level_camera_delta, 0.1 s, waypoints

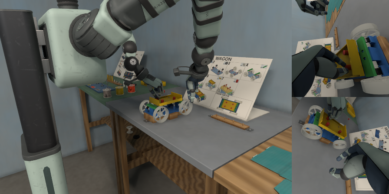R 167 232 737, -1 100 0, 1 0 100, 13, tips 12 21 105, 13 57 105, 5 37 62, -9 34 55. L 45 272 917, 20 93 30, -89 5 46, 0, tips 10 -32 105, 14 -47 106, 5 -37 63, -9 -34 55. Base. Camera 374, -1 28 96, 100 4 0

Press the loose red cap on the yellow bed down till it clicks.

R501500502500501499499t500500500i500499500m500500500r500500499 L500505501501499501501t505502500i500499500m500500501r500500499 B500500500
